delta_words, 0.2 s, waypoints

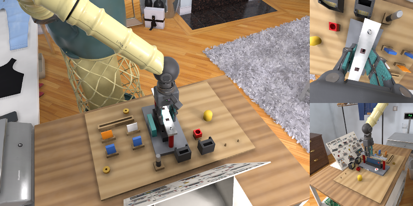R 13 745 633, 0 100 1, -97 0 -25, 36. Base. Camera 894, -3 73 69, 100 4 0

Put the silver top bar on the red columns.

R right 1 down 4 tipaway 0 close 36 B500500500
